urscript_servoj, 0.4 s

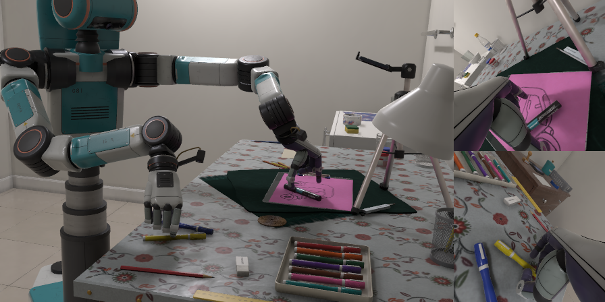R joints 66 4 -51 69 11 -90 63, 697 -5 760, 0 0 -100, 94 -35 0, 7, tips 17 29 103, 18 66 104, 6 36 86, -9 31 78, -18 32 70. L joints 103 51 -107 80 64 -97 124, 599 433 799, 0 0 -100, 8 -100 0, 54, tips 15 2 122, 15 -98 120, 6 -36 87, -9 -31 79, -18 -32 71. Torso joints 263. Camera 1582 -414 1167, -83 51 -22, 51 86 4
servoj([1.1501, 0.0633, -0.8878, 1.2086, 0.1849, -1.5716, 1.0909]) # right
rq_move(237) # right
set_thumb([0.017, 0.029, 0.103]) # right
set_index([0.018, 0.066, 0.104]) # right
set_middle([0.006, 0.036, 0.086]) # right
set_ring([-0.009, 0.031, 0.078]) # right
set_little([-0.018, 0.032, 0.070]) # right
servoj([1.7905, 0.8919, -1.8680, 1.3945, 1.1203, -1.6945, 2.1671]) # left
rq_move(107) # left
set_thumb([0.015, 0.002, 0.122]) # left
set_index([0.015, -0.098, 0.120]) # left
set_middle([0.006, -0.036, 0.087]) # left
set_ring([-0.009, -0.031, 0.079]) # left
set_little([-0.018, -0.032, 0.071]) # left
set_torso([0.263])

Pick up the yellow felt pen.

servoj([1.1379, 0.0613, -0.8918, 1.1926, 0.1758, -1.5466, 1.0963]) # right
rq_move(236) # right
set_thumb([0.018, 0.029, 0.104]) # right
set_index([0.018, 0.066, 0.105]) # right
set_middle([0.006, 0.036, 0.087]) # right
set_ring([-0.010, 0.031, 0.078]) # right
set_little([-0.018, 0.033, 0.071]) # right
rq_move(135) # left
set_thumb([0.015, -0.005, 0.122]) # left
set_index([0.015, -0.091, 0.122]) # left
set_middle([0.007, -0.036, 0.087]) # left
set_ring([-0.009, -0.031, 0.078]) # left
set_little([-0.017, -0.033, 0.071]) # left
